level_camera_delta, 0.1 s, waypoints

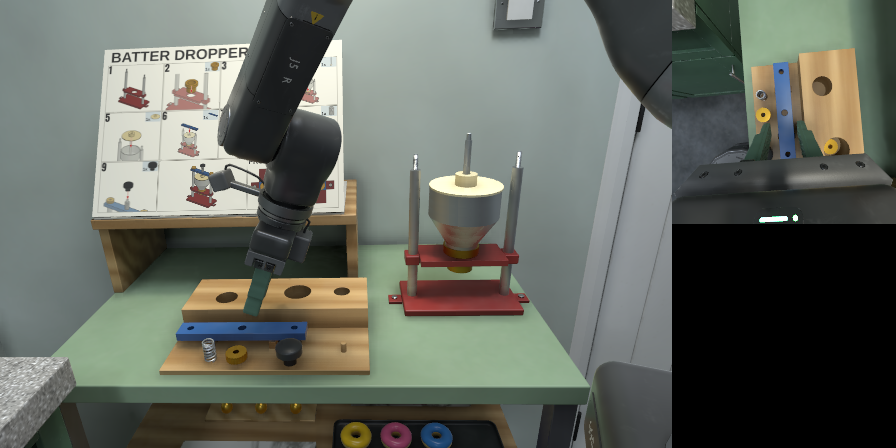R -121 308 531, -36 93 1, 4 0 100, 37. Camera 392, -1 36 93, 100 4 0

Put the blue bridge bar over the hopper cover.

R495512502500502500500
